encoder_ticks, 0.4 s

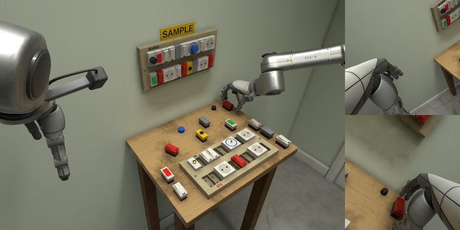R joints 68 71 -76 101 -144 47 -107, 702 -309 34, 27 -1 -96, 96 -3 27, 58, tips 13 14 134, 26 88 135, 7 88 135, -11 43 72. L joints 46 90 -9 114 -94 90 -143, 502 363 315, 0 0 -100, -100 0 0, 104, tips 9 10 133, 25 -112 135, 6 -113 135, -11 -113 131. Torso joints 631. Base. Camera 140 355 605, 67 -43 -60, -56 -83 -2
2816,2859,1183,3201,415,2582,835,58,13,14,134,26,88,135,7,88,135,-11,43,72,2568,3070,1948,3341,980,3071,415,104,9,10,133,25,-112,135,6,-113,135,-11,-113,131,631,0,0,2048

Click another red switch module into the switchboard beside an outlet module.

2910,2827,1126,3042,751,2598,569,59,13,13,134,26,87,135,7,88,135,-11,43,71,2569,3070,1948,3341,980,3072,416,104,9,10,133,25,-112,135,6,-113,135,-11,-113,131,631,0,0,2048
